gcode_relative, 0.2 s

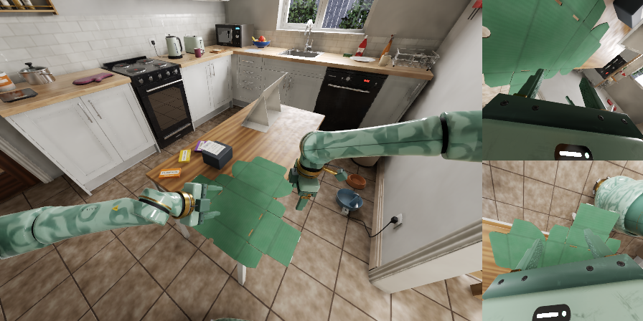R 490 -152 139, 0 0 -100, -100 1 0, 80. L 444 116 137, 56 -50 -66, 76 0 64, 70. Base. Camera 157 8 596, 73 7 -68, 10 -100 0

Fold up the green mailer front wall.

M100 (base) 6.0 50.6 -4.2
